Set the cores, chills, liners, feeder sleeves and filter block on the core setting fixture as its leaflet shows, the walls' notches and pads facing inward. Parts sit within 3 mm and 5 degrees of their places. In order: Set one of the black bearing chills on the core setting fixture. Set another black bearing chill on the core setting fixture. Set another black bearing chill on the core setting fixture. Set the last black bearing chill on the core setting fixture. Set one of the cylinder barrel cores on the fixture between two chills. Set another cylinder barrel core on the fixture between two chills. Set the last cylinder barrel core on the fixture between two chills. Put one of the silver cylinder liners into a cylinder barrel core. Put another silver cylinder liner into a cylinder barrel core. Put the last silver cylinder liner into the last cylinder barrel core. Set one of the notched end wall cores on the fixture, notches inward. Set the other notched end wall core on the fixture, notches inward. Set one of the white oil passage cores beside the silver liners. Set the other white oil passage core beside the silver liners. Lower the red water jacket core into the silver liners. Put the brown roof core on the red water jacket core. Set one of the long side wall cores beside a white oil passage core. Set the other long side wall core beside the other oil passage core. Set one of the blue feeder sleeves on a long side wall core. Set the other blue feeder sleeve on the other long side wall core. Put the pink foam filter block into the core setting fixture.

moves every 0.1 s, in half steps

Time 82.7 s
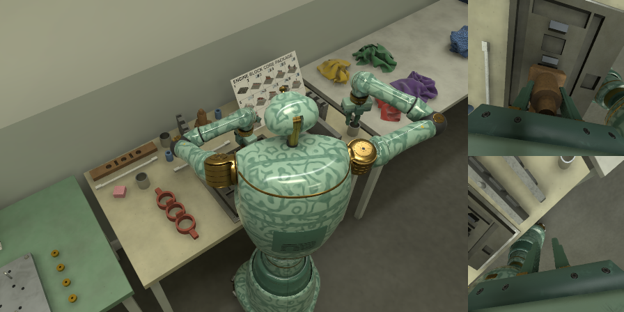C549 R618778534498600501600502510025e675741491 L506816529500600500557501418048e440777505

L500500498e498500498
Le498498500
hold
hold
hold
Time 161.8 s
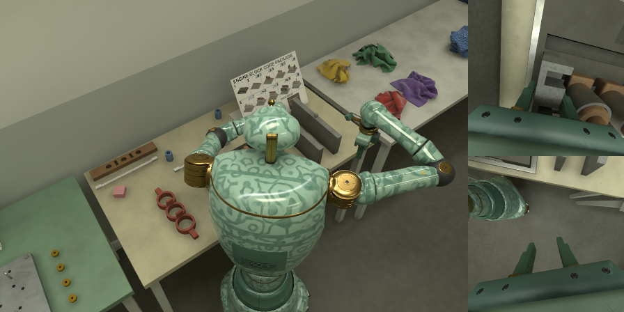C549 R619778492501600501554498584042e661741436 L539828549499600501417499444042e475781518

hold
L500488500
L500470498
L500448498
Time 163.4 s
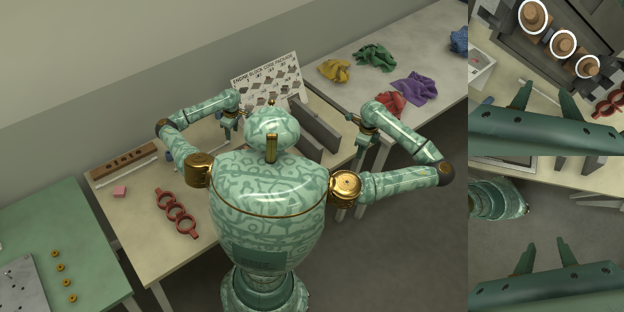C549 R619778492501600501554498584042e661741436 L488803544499600501451500413052e426762515

L390504488498472500500
L390506488498472500500
L392508487500472500500
L394508487500474500500
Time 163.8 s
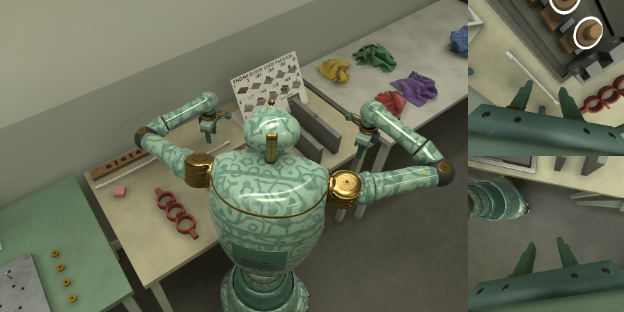C549 R619778492501600501554498584042e661741436 L464805541499600501470500405052e408759501

L394508487498474500500
L394508489498474502500
L394510489500474502500
L394512489500474500500
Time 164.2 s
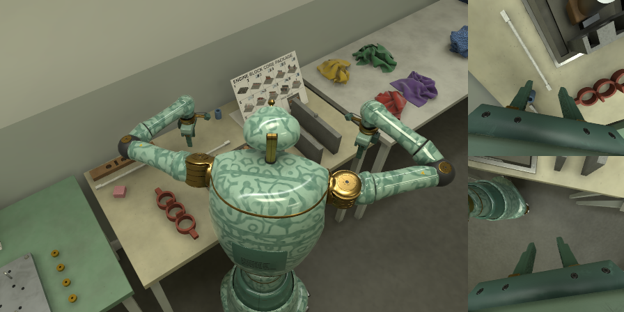C549 R619778492501600501554498584042e661741436 L444807539499600500487500401052e397755485

L394512489500472500500
L394514489500472500500
L394514489500474500500
L394514487500474500500
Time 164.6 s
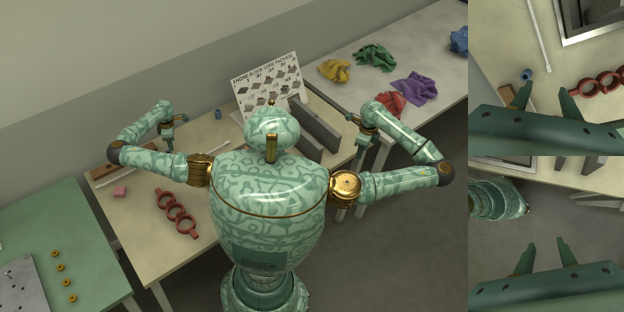C549 R619778492501600501554498584042e661741436 L422810537500600499507499400052e391748472

L394516487500474502500
L394518489500474502500
L396518489502474500500
L396520489502474500500
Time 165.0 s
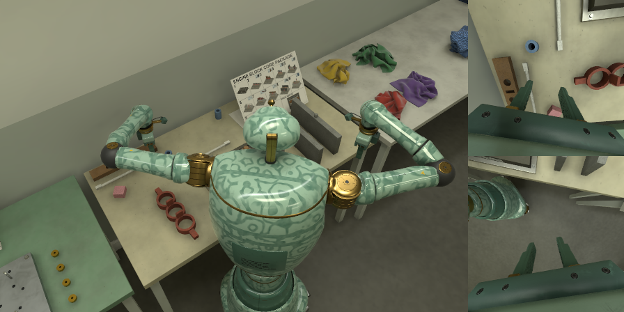C549 R619778492501600501554498584042e661741436 L399814535500600500526499404052e389743465

L396522489500474502500
L396526489500474502500
L398530489500474500500
L404530490500476500500
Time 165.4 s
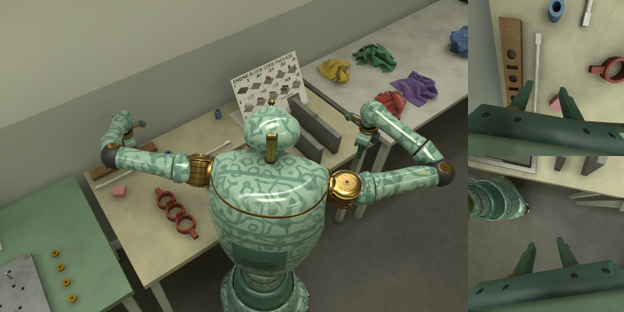C549 R619778492501600501554498584042e661741436 L374820532501600499547499412052e389743465

L414534491500478502500
L435536494500482502500
L457534495500488502500
L477526497
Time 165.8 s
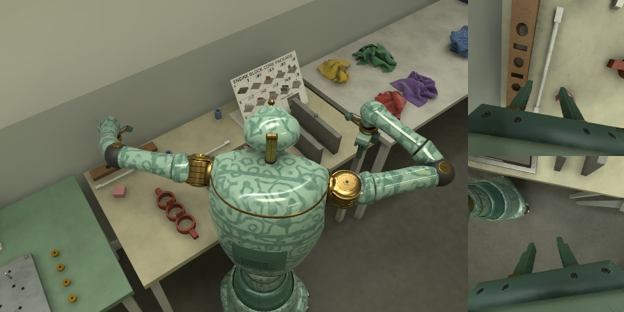C549 R619778492501600501554498584042e661741436 L361827531501600499556499417052e390748469

hold
L500502500
hold
hold
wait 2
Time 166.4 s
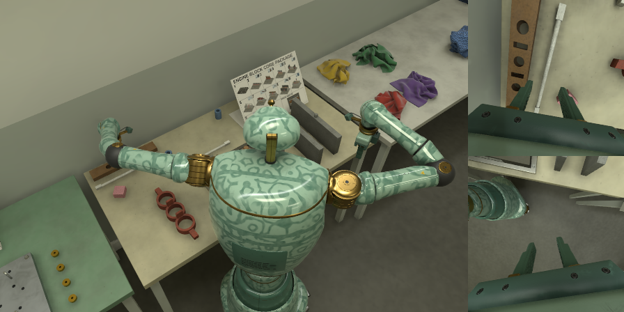C549 R619778492501600501554498584042e661741436 L360829531500600499557500418052e390749470

L500500504
hold
hold
hold
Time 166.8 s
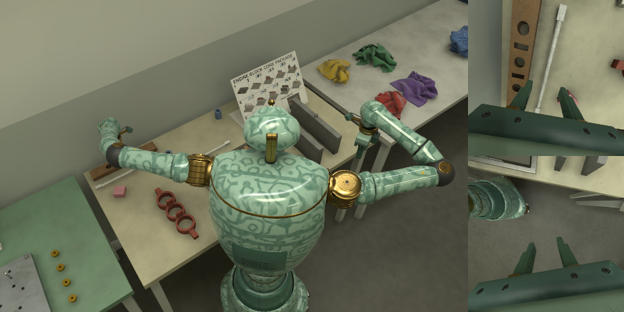C549 R619778492501600501554498584042e661741436 L361829532500600499557500418052e390749470

L502514500
L502530502502500498500
L502544502
L500550500
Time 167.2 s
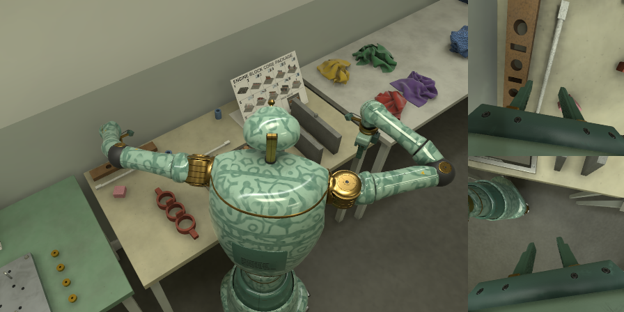C549 R619778492501600501554498584042e661741436 L361834532501600500557500418052e391752472

L502556500
L500558500
L500554500
L500546498
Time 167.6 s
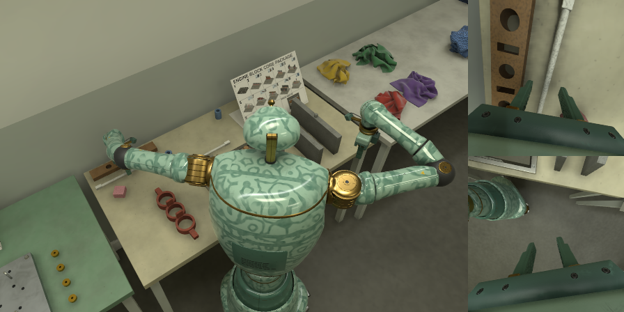C549 R619778492501600501554498584042e661741436 L361847532501600500557499418052e393759477

L500534498
L500526498
L500514500
L500504500
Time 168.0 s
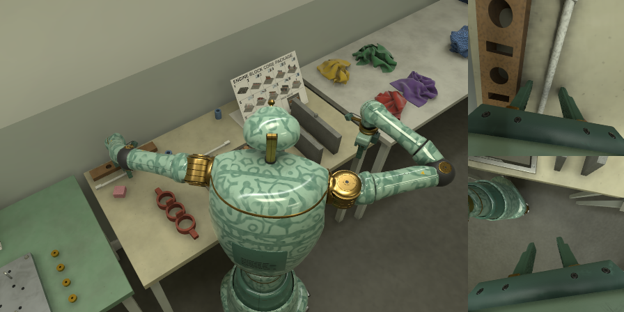C549 R619778492501600501554498584042e661741436 L361853532501600500557500418052e395763479

hold
L500498498500500500460
L500498500500500500460
L500500500500500500460
L500500500
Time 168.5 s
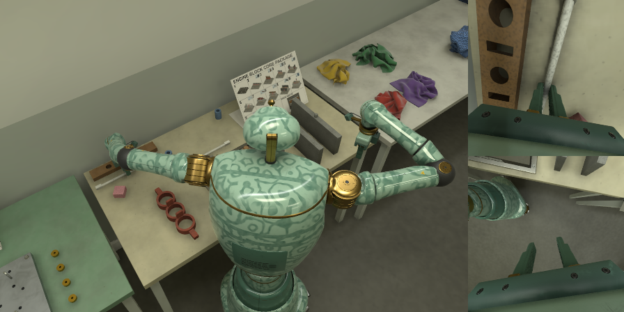C549 R619778492501600501554498584042e661741436 L361853532501600500557500418012e395763479

hold
hold
L500480500
L504456500
L518436502
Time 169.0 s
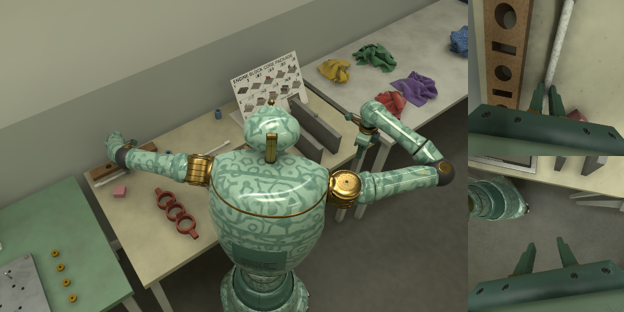C549 R619778492501600501554498584042e661741436 L361849532501600500557500418012e393759477

L535426504
L557424505
L577426507
L592434507
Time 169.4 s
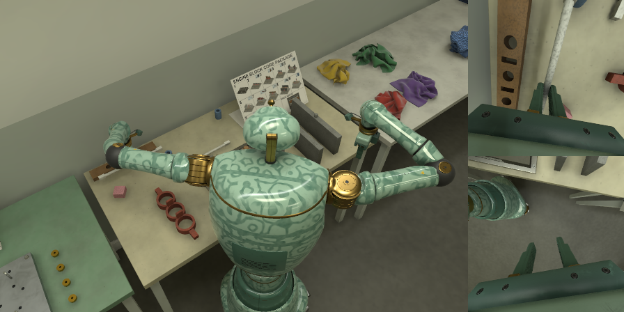C549 R619778492501600501554498584042e661741436 L372833533500600500557500418012e390748469

L600442508
L604450507
L606456507
L608460507
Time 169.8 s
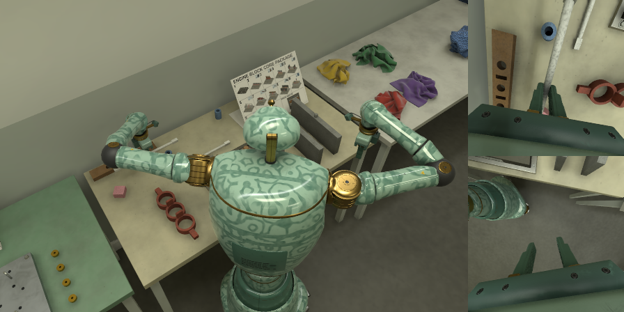C549 R619778492501600501554498584042e661741436 L394822534500600500557500418012e389743466

L610464507
L609468505
L611470502498498498500
L613474500
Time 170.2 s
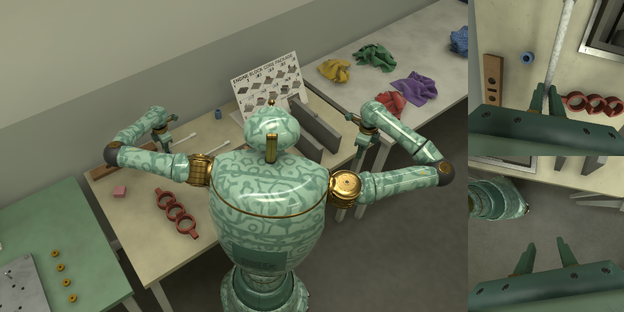C549 R619778492501600501554498584042e661741436 L417815535500600500557500418012e390746469

L613474500500500498500
L613476498e518530550
L614478496
L612480494
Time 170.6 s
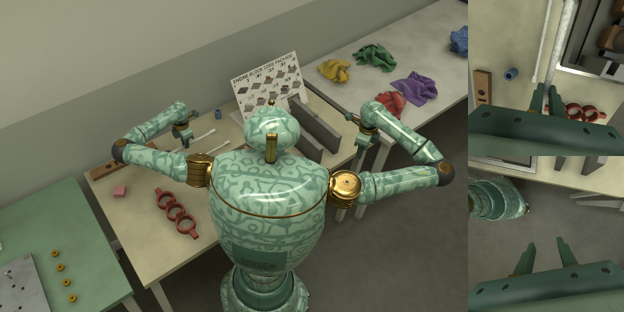C549 R619778492501600501554498584042e661741436 L441810535500600500557500418012e394753480

L612482490
L611482486
L611484484
L611488482
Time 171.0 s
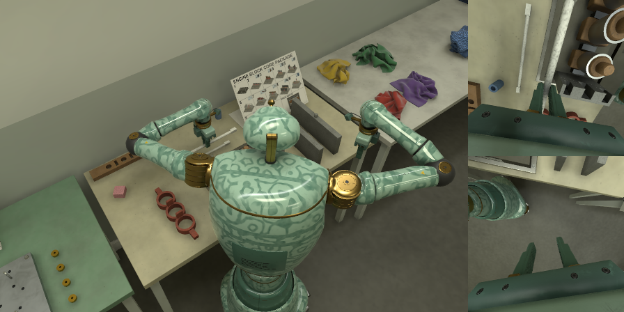C549 R619778492501600501554498584042e661741436 L465806532500600500557500418012e403759495

L610488478
L610490474
L609492472
L609496470
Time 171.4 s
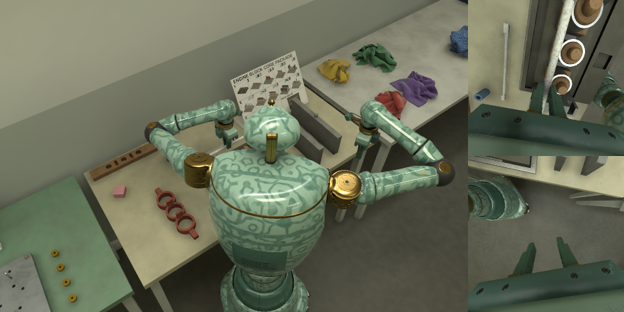C549 R619778492501600501554498584042e661741436 L485804528500600500557500418012e419760510

L607500469
L597510470
L583518472e576518531
L558524481e554526515
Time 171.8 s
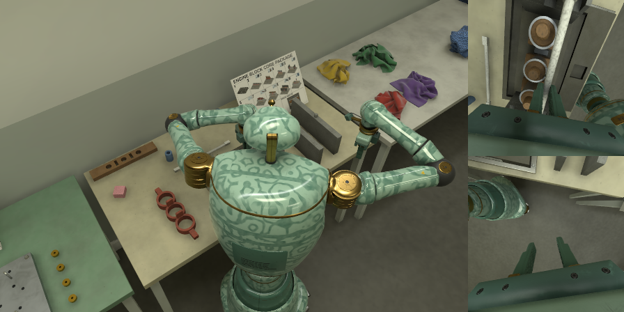C549 R619778492501600501554498584042e661741436 L509806521499600500557500418012e438761520

L533528488
L513520494
L504508498
L502502498
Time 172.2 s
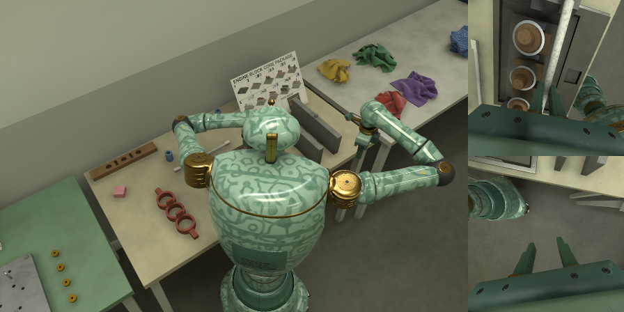C549 R619778492501600501554498584042e661741436 L514810519500600500557500418012e442765521

hold
hold
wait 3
L498498498
hold
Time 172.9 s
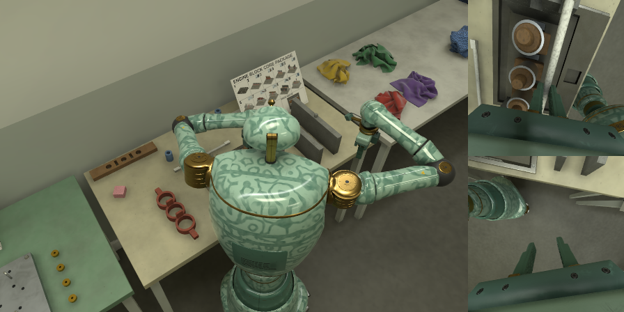C549 R619778492501600501554498584042e661741436 L514810519500600500557500418012e442765521

hold
hold
L498502500
L498504500
L498508498
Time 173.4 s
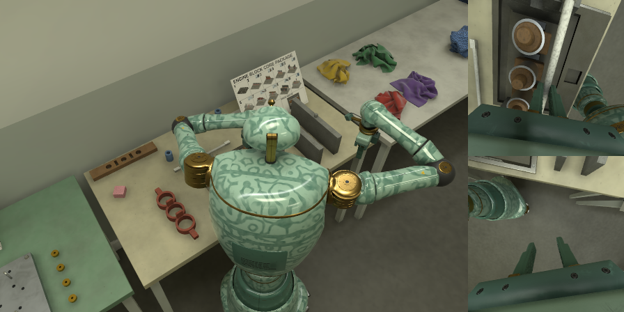C549 R619778492501600501554498584042e661741436 L514811519500600500557500418012e442765521

L500514498502502502500
L500520500
L500520500500500500500
L498512498
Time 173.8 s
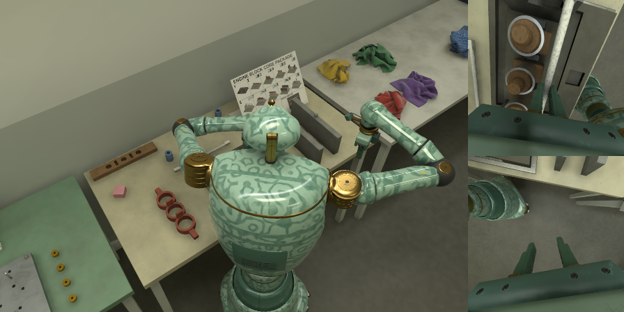C549 R619778492501600501554498584042e661741436 L514815519500600500556500417012e442768520

hold
hold
hold
L500514500
L500526500
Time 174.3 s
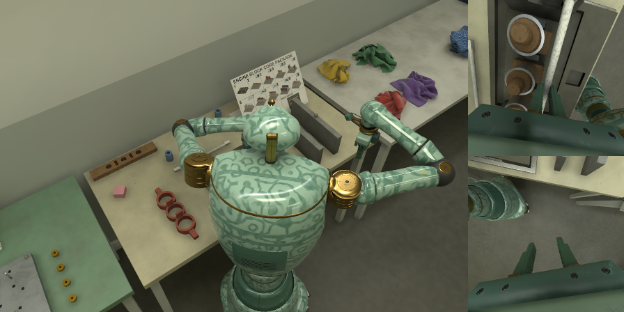C549 R619778492501600501554498584042e661741436 L513817519500600500556500417012e442769520

L500528498
L500522498
hold
L498502500
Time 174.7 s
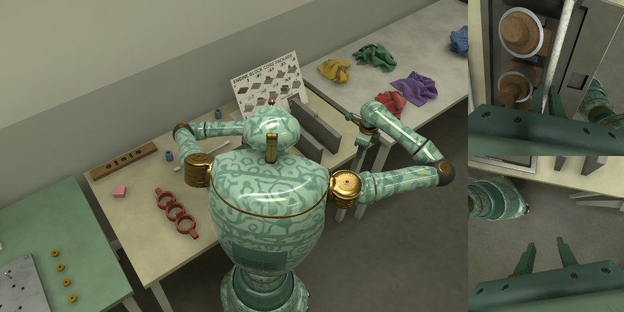C549 R619778492501600501554498584042e661741436 L514821519500600500557500418012e442773518

hold
hold
L498502498500500500514
L498502498500500500506
hold
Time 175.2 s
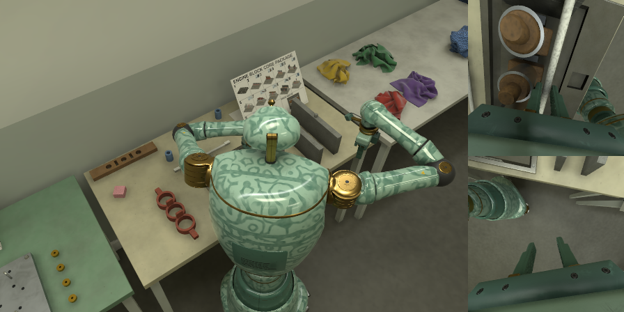C549 R619778492501600501554498584042e661741436 L513821519500600500557500418018e441773518

L500498500
L502488500e502500502
L500470500
L500450498
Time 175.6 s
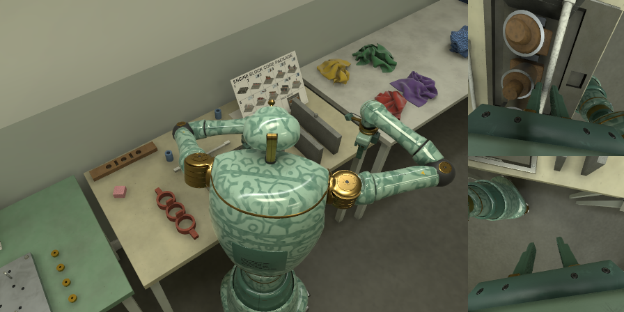C549 R619778492501600501554498584042e661741436 L513817519500600500557500418018e441772519

L500432500
L483432510500500500534
L453444526
L427466541e435482476
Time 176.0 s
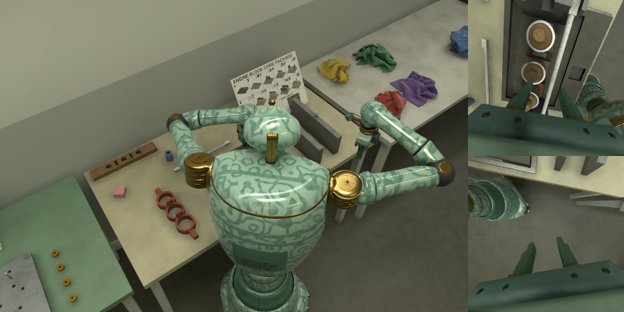C549 R619778492501600501554498584042e661741436 L507804523500600500557500418052e437761520

L413488549e427500465
L410506552e428508459
L411514549e436512458
L411520549
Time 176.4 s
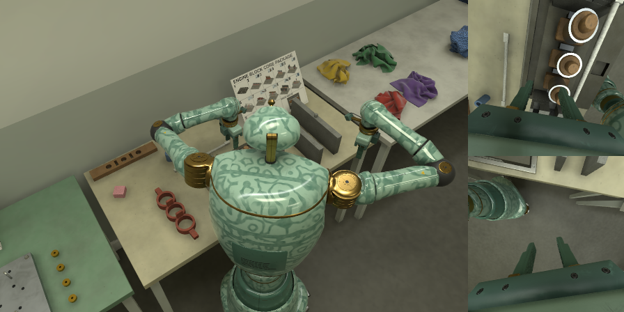C549 R619778492501600501554498584042e661741436 L488806534500600500556500417052e422762512

L410524552
L412528551
L413532549
L415536549
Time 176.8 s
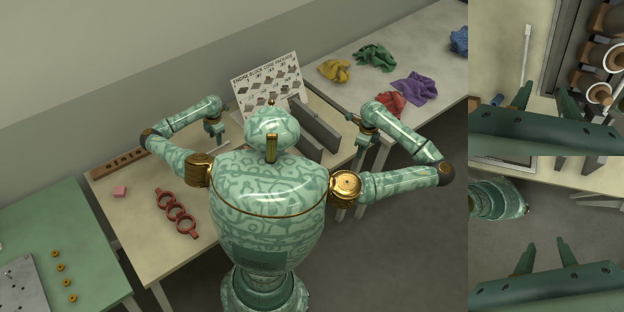C549 R619778492501600501554498584042e661741436 L469812545501600500556499417052e412764503

L417540549
L427546541
L436550536
L455548526
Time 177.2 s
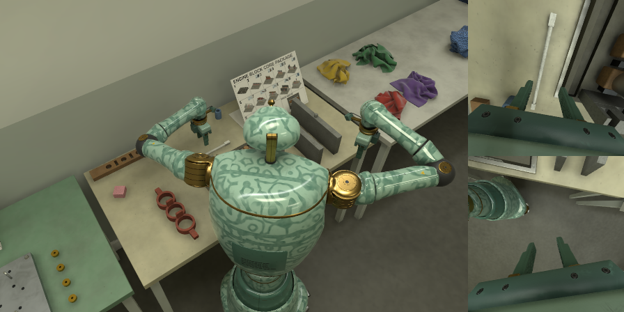C549 R619778492501600501554498584042e661741436 L455821553501600499557499418052e408767498

L474544515
L489532507
L496514502
L500502500
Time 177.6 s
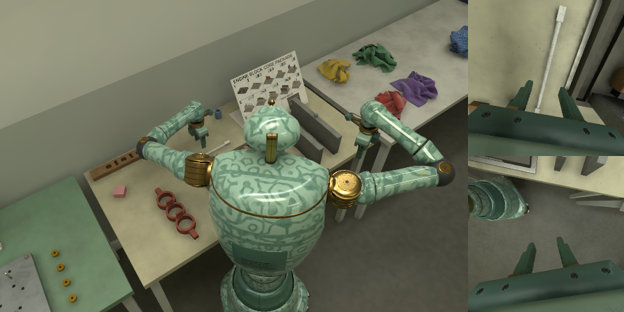C549 R619778492501600501554498584042e661741436 L451828555500600500557500418052e408770497

hold
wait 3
L502500500
hold
hold
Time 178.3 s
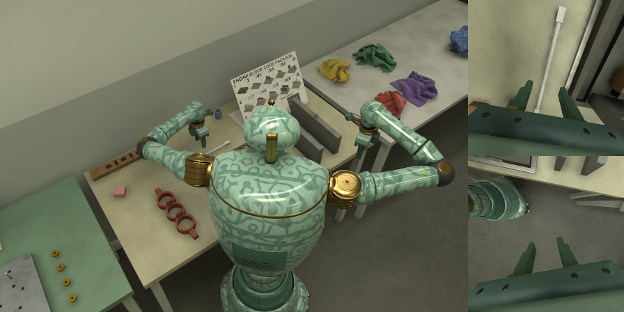C549 R619778492501600501554498584042e661741436 L452828555500600500557500418052e409770497

L500498500
hold
L500502500
L500514498
L500528498498500500500
L500542498
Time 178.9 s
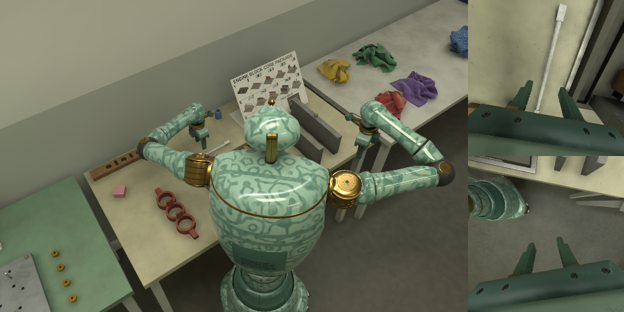C549 R619778492501600501554498584042e661741436 L452831555500600499557499418052e409771497

L498550498
L500556498
L500558500
L500554500
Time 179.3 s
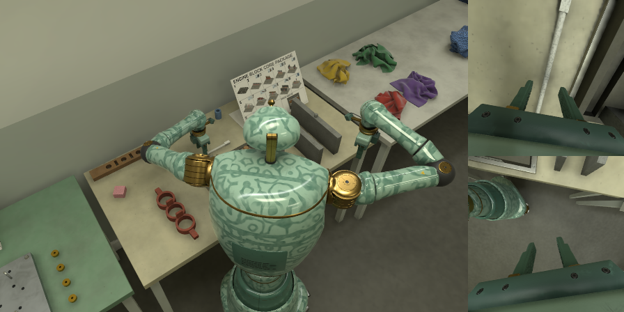C549 R619778492501600501554498584042e661741436 L452843555500600499557499418052e411776497

L500546498
L500536498
L500526500
L500514500
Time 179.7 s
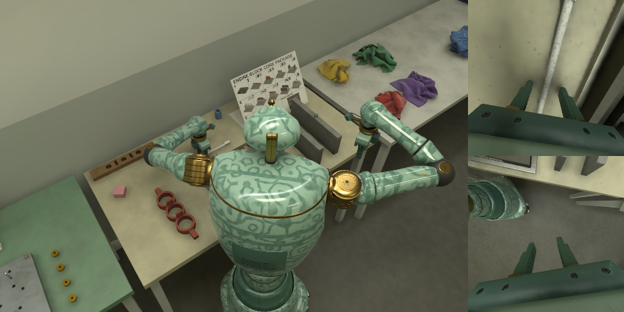C549 R619778492501600501554498584042e661741436 L452851555500600499557499418052e413780496

hold
hold
L498498498500500500460
L500498500500500500460
